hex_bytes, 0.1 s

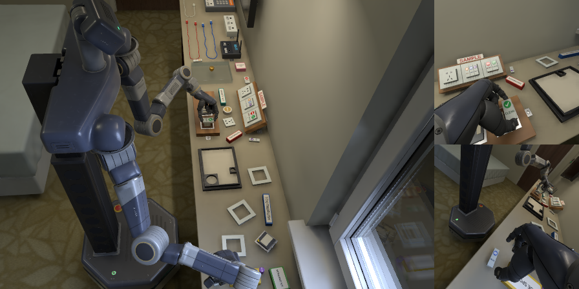R 74 1258 476, -13 99 -3, -26 -1 96, 41, tips 15 8 124, 15 85 125, 6 43 74, -10 40 66, -22 39 60. L 30 1254 1197, 6 87 -50, -99 0 -10, 29, tips 16 -16 124, 15 -76 125, 6 -45 63, -10 -43 56, -22 -42 51. Base. Camera 1327, 4 77 64, 100 -6 0

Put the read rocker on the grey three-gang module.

8037FC8798008008009298008008008008008008008008008008008008008008007F980981A7FC7F27FDDBF800800800800800800800800800800800800800800800800800800
